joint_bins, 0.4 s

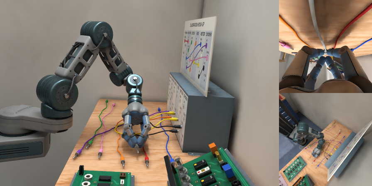R joints 37 -59 31 120 59 46 44, 456 -232 47, -21 -72 -66, 54 -65 54, 10, tips 0 -18 156, 19 0 157, 0 10 153, -11 0 153. Torso joints 551. Base. Camera 87 -1054 447, 40 89 -23, 92 -39 6

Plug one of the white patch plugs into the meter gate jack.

122 100 87 160 131 122 110 0 128 131 127 124 128 126 128 125 126 132 128 126 128 128 128 128
